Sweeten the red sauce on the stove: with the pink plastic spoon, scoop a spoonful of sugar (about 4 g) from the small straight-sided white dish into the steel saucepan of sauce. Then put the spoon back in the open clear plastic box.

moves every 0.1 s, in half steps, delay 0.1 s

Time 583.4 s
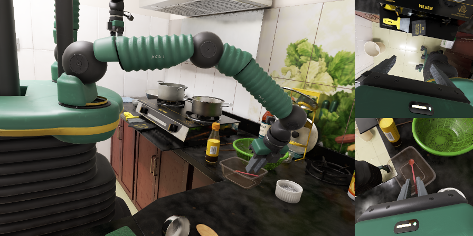C515 R573597450486587548596500527018e515496416 L420509574500600500547500412110e391433502

R496530514
R497520508
R497512505
hold
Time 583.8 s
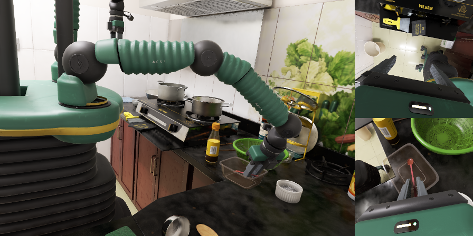C515 R572604453486587548596500527018e516501418 L420509574500600500547500412110e391433502

hold
hold
R499496499500500500493
hold
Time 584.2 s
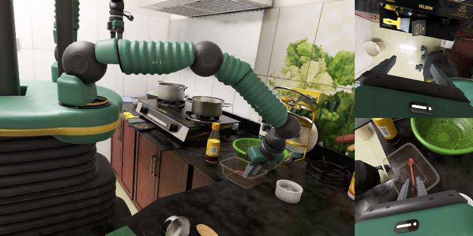C515 R572604453486587548596500527017e516502418 L420508574500600500547500412110e391433502

R497498500500500500496
hold
R497496500500500500497
hold
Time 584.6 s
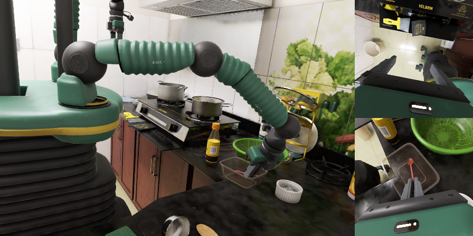C515 R572604453486587548596500527006e516502418 L420508574500600500547500412110e391433502

hold
hold
R499484499
R499466499
R499440496
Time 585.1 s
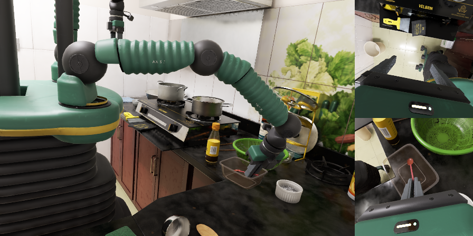C515 R572602453486587548596500527005e516501418 L420509574500600500547500412110e391433502

R501418492500502500500
R504404486497508500500
R506404479494516502500
R512422471490524504500
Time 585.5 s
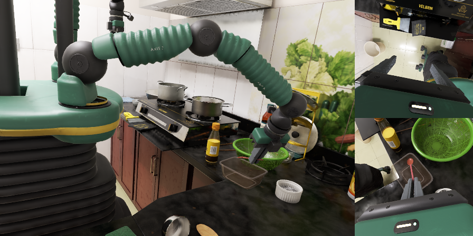C515 R573585451489588547597500523005e513489417 L420508574500600500547500412110e391433502

R516446464488530505500
R520466459487534503500
R521478457487534503500
R521488457486534505500
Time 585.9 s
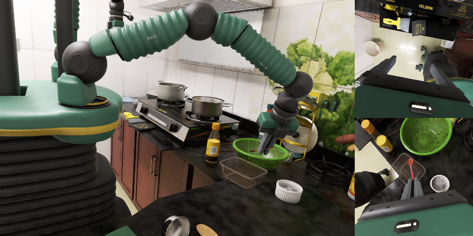C515 R577575443496591541600504500005e509479417 L420509574500600500547500412110e391433502

R521496455486534505500
R523504450486534502500
R523512448486536502500
R523518448487536503500
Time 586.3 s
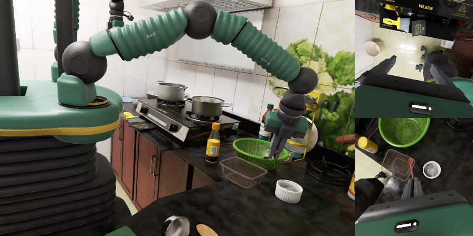C515 R582575433503595532596506474005e509478418 L420509574500600500547500412110e391433502

R524522449487534503500
R523526448486532502500
R521524452486530502500
R515518463489524502500
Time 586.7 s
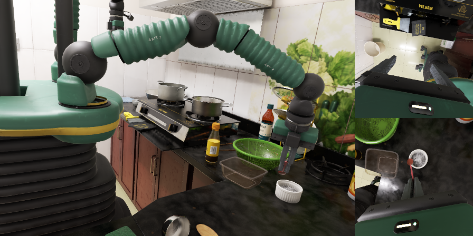C515 R588581422507598521586505450005e511484418 L420508574500600500547500412110e391433502

R509512476493516501500
R504504489
hold
hold
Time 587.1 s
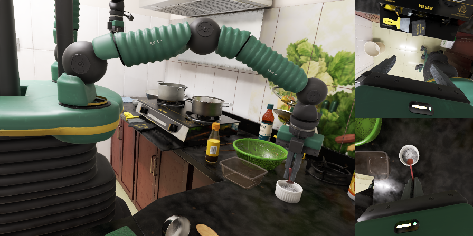C515 R590584417507598516581503441005e513488419 L420508574500600500547500412110e391433502

hold
R497496500
R497498500
R500504503499500501500
R501512507497500503500
R504522510496500504500
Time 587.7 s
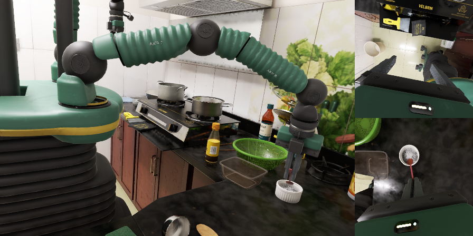C515 R590585418507599515581504442005e513489419 L420508574500600500547500412110e391433502

R506530513496500504500
R506530513496500501500
R505524512
R504520510500500500500
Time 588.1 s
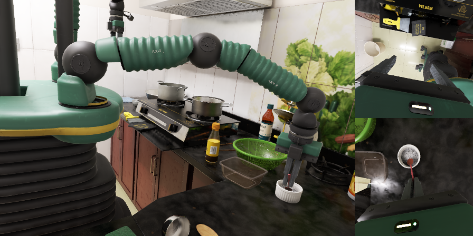C515 R592591420504599512581504442005e515497420 L420508574500600500547500412110e391433502

R505518509503500497500
R504516507509500495500
R502512506513500491500
R501508504513500491500
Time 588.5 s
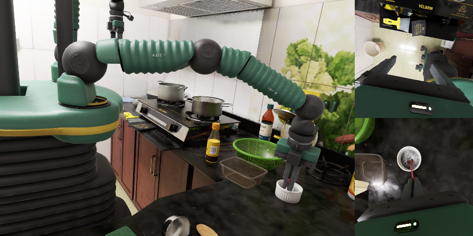C515 R593596422507598516581504442005e516501419 L420509574500600500547500412110e391433502

R502506506513500491500
R504506507510500491500
R504506507509500492500
R502504509510500494500
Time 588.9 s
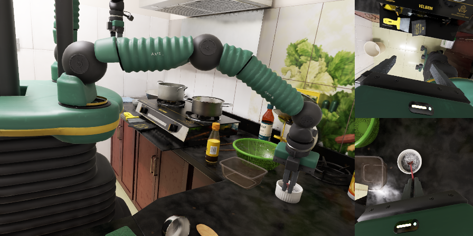C515 R594598423513596525581504442005e515498416 L420508574500600500547500412110e391433502

R501504507512500492500
R500504500516500488500
R496504498524500484500
R496502496528500483500
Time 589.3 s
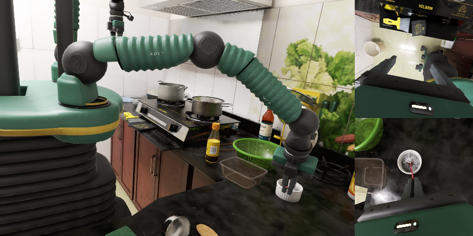C515 R594600424520592535582504443005e515496412 L420509574500600500547500412110e391433502

R496502496527500482500
R496504496527500482500
R495502497527500482500
R495502497527500482500
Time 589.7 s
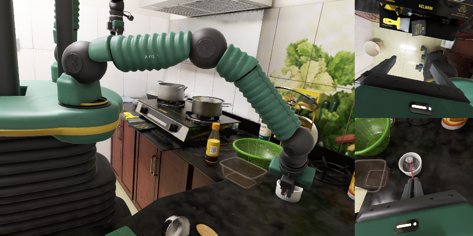C515 R594601424531580552582505443005e514496399 L420508574500600500547500412110e391433502

R497500497527500482500
R497492497524500484500
R495482494516500488500
R493478495510500494500
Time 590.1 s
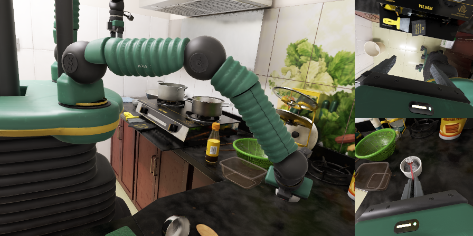C515 R594601423540565565583505444005e511501387 L420508574500600500547500412110e391433502

R495480497
hold
R496494501
hold
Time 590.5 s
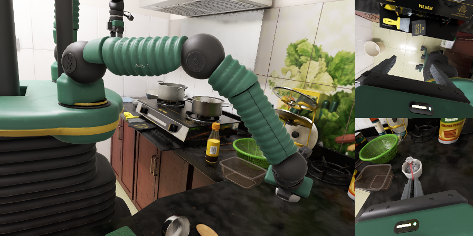C515 R593599422541563566583505444005e510500383 L420508574500600500547500412110e391433502

hold
hold
hold
R499494501
hold
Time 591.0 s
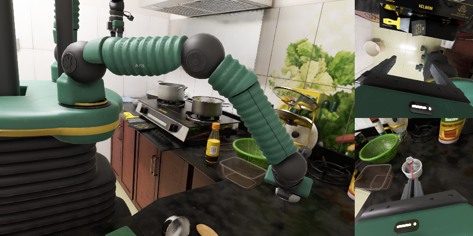C515 R593599422541563566583505444005e510500383 L420508574500600500547500412110e391433502

R497496503
hold
R499496501
hold
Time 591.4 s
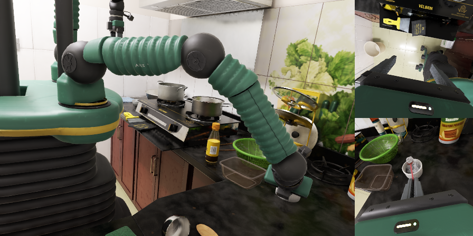C515 R593598422541563566583505444005e510500383 L420508574500600500547500412110e391433502

R497492505
R494486511499498499500
R491476524499496499500
R486466539500492500500
R482450556500490500500
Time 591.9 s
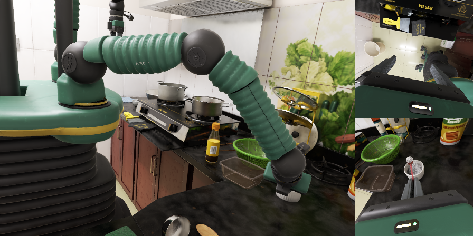C515 R592596425540563567584505445005e510497384 L420508574500600500547500412110e391433502

R477438571500488500500
R472430580500486500500
R468428582500484500500
R465426584500484500500
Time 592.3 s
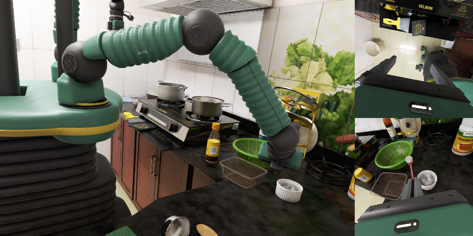C515 R588585439535563570588504452005e509486389 L420508574500600500547500412110e391433502

R465428584501484501500
R464430586501484501500
R462432587500484500500
R462434587500484500500
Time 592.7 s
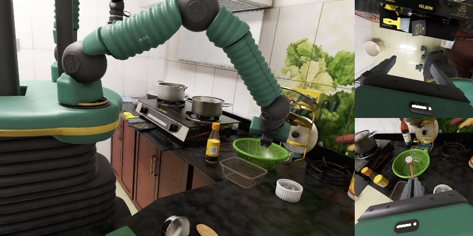C515 R581570457526563573593505463005e505474398 L420508574500600500547500412110e391433502

R461438588500484500500
R459444590500486500500
R459450592500486500500
R460458597500486500500
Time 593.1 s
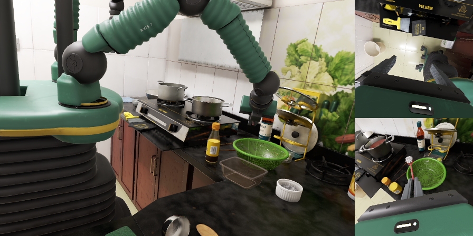C515 R573557476518563575596505473005e501465407 L420508574500600500547500412110e391433502

R461468601503486500500
R464478604503486500500
R465488606500488500500
R465494606500490500500
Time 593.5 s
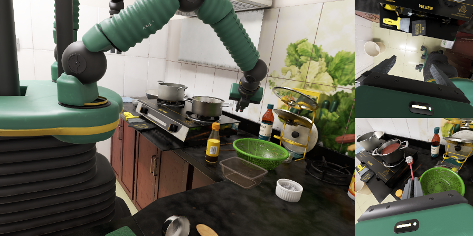C515 R565551498510563577598505483005e500463416 L420509574500600500547500412110e391433502

R468496606501492499500
R471496606501492499500
R474496606500494500500
R474496606500496500500
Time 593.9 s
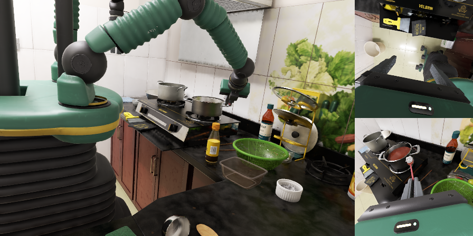C515 R558551521504563578599505491005e501467429 L420509574500600500547500412110e391433502

R471496606501496499500
R470496604501496499500
R470496602
R470496590501498499500
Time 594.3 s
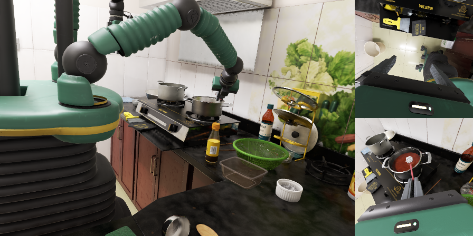C515 R552551544501563578600505495005e499473443 L420509574500600500547500412110e391433502

R474496574
R481496554
R487496533
R492494515
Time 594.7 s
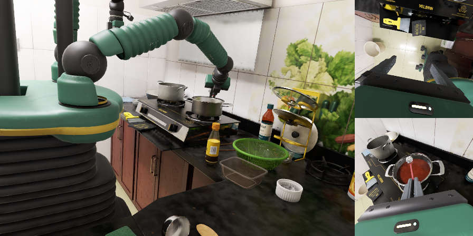C515 R547551561500563578600505496005e496479454 L420509575500600500547500412110e391433502

hold
hold
R499498496
hold
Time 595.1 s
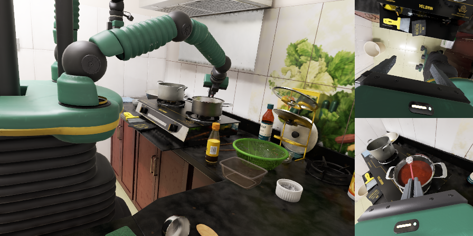C515 R546550563500563578600505496005e496480456 L420509574500600500547500412110e391433502

hold
hold
R500498494
hold
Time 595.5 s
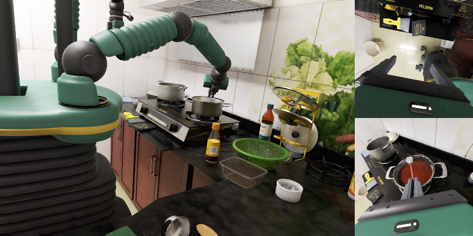C515 R546550563500563578600505496005e496480456 L420509574500600500547500412110e391433502

R499496496
hold
hold
R502498496499496493500
R504498496499492487500
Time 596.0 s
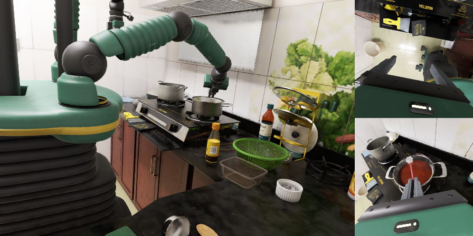C515 R546551563500563578600505496005e496480456 L420509574500600500547500412110e391433502

R507498496498488480500
R513498497500484473500
R513498497499482469500
R514498498499482466500
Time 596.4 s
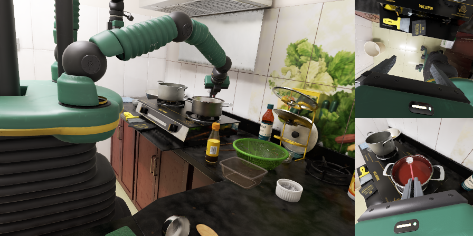C515 R548551563503563578599491504005e496480456 L420509574500600500547500412110e391433502

R514498498501484467500
R514498498499484469500
R513496499499482469500
R511492501499482466500
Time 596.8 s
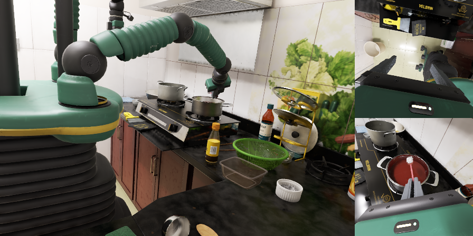C515 R551551563508562578593467517005e497481455 L420509574500600500547500412110e391433502

R510492499499482466500
R510492499499482469500
R511492501499482469500
R510492502501482467500
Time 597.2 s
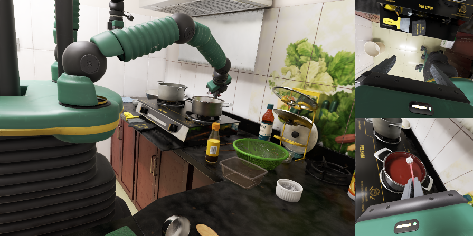C515 R554551564512561579579446530005e498481454 L420509574500600500547500412110e391433502

R510492502501482467500
R508490501499482469500
R507488502499482469500
R505488503499482469500
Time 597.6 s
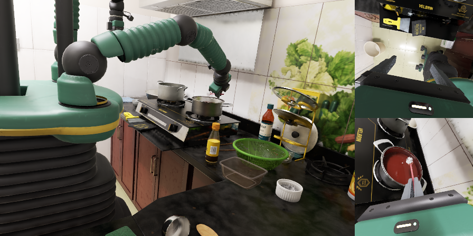C515 R556549565515558580559430540005e500483452 L420509574500600500547500412110e391433502

R505488503501482467500
R505488503501482467500
R504488504499482466500
R504488504498482467500
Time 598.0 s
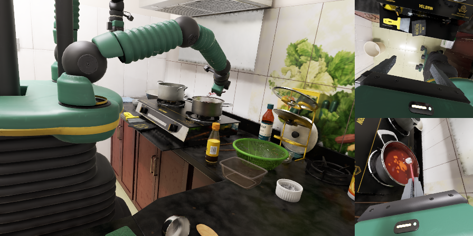C515 R557548566518554582534418546005e502484450 L420509574500600500547500412110e391433502

R501486504499482469500
R500486503499482469500
R500488503501482467500
R498488504501482467500
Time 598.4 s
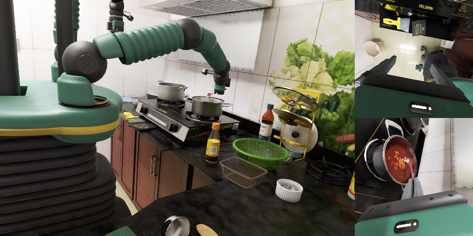C515 R558546568519551584507414550005e503486449 L420509575500600500547500412110e391433502

R498488504500482470500
R496488504499484472500
R497490503500488479500
R497492500501492486500
